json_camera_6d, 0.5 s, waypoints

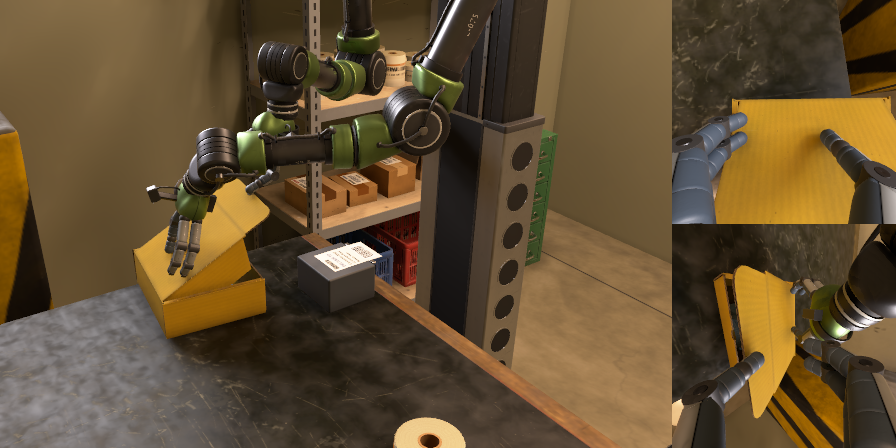R -183 -86 1370, -58 82 0, -62 -44 -65, 42, tips 0 -30 146, 12 29 147, -12 29 147. L -301 61 1329, -33 91 25, -37 -37 85, 80, tips 0 49 145, 12 -48 146, -12 -48 146. Base. Camera 1612, 0 -90 -44
{"right": {"position": [-0.183, -0.086, 1.370], "rotation": [0.528, 0.373, -0.763, -0.622, -0.442, -0.647], "gripper": 0.042, "thumb": [0.000, -0.030, 0.146], "index": [0.012, 0.029, 0.147], "middle": [-0.012, 0.029, 0.147]}, "left": {"position": [-0.301, 0.061, 1.329], "rotation": [-0.868, -0.193, -0.458, -0.367, -0.373, 0.853], "gripper": 0.080, "thumb": [0.000, 0.049, 0.145], "index": [0.012, -0.048, 0.146], "middle": [-0.012, -0.048, 0.146]}, "base": [0.000, 0.000, 0.000]}

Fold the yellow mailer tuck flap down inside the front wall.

{"right": {"position": [-0.155, -0.094, 1.378], "rotation": [0.449, 0.389, -0.804, -0.542, -0.597, -0.591], "gripper": 0.031, "thumb": [0.000, -0.025, 0.145], "index": [0.012, 0.024, 0.146], "middle": [-0.012, 0.024, 0.146]}, "left": {"position": [-0.301, 0.062, 1.330], "rotation": [-0.868, -0.190, -0.459, -0.368, -0.375, 0.851], "gripper": 0.080, "thumb": [0.000, 0.049, 0.145], "index": [0.012, -0.048, 0.146], "middle": [-0.012, -0.048, 0.147]}, "base": [0.000, 0.000, 0.000]}
